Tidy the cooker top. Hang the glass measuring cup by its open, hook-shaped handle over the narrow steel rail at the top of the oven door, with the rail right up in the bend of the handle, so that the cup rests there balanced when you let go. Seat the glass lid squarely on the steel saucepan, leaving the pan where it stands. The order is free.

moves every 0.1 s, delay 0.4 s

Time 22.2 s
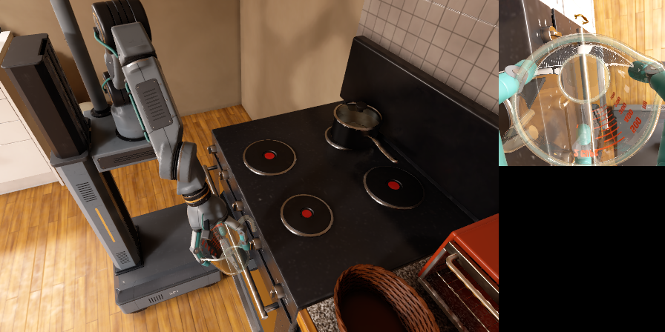C544 R485665353535591478413541529096t500444646i549530646m454529647e433559420

R496557494509514493500
R497550495507511494500
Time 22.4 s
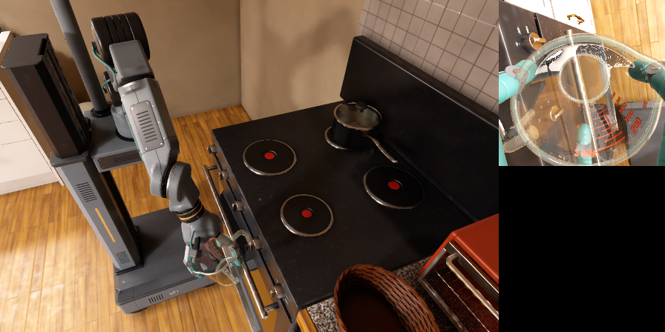C544 R482675350537591479418542540096t500444646i550531646m454529647e433565414

R499540497505507496500i473488497m527490495
R500530498
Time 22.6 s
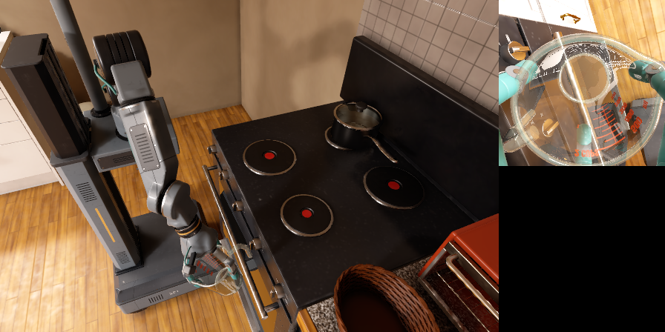C544 R481686348538590480425543550096t500444646i550531646m454529647e434572409

R500518500
Rt500509501m526491496
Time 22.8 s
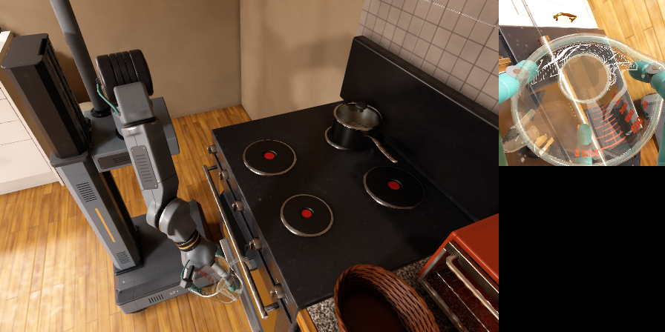C544 R480697347540590482431542559096t500444646i550531646m455530647e434580404

hold
R500498501
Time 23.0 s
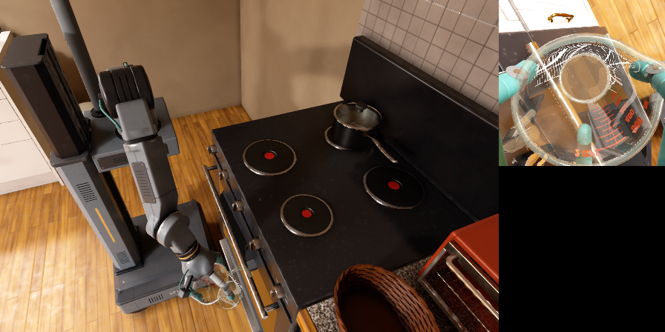C544 R480705346542589484435542564096t500445646i550531646m455530647e435586400

hold
hold
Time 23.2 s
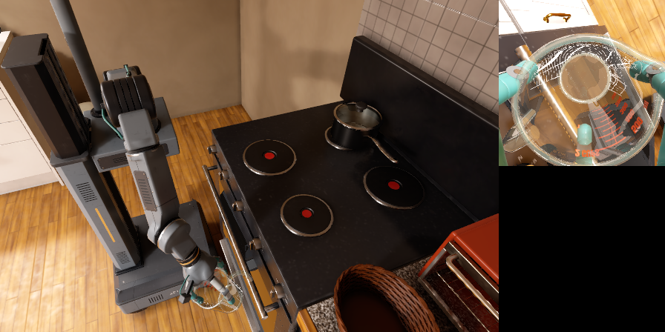C544 R480709346542589484436541565096t500445646i550531646m455530647e435590399

hold
hold
